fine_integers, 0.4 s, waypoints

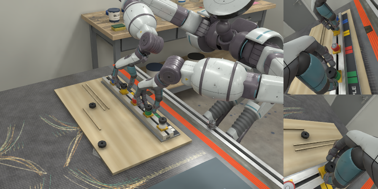R 691 -92 92, 2 -4 -100, 65 -76 4, 33, tips 21 32 153, 34 86 155, 9 85 155. L 692 127 90, 1 -2 -100, -34 94 -2, 33, tips 21 -31 153, 34 -85 154, 9 -83 154. Base. Camera 1296 1041 806, -45 -73 -52, -85 52 1
69070,-9241,9200,29068,10810,34,3313,2110,3167,15312,3386,8559,15458,863,8481,15467,69203,12734,8990,-5475,30900,-389,3292,2068,-3078,15297,3426,-8489,15437,919,-8331,15444,0,0,0

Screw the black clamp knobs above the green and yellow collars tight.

69092,-9507,9086,23142,20824,391,3798,2122,2844,15308,3386,8747,15455,863,8681,15467,69117,12505,9023,-13584,28153,-435,3804,2098,-2828,15296,3326,-8689,15437,921,-8719,15445,-8,1,0
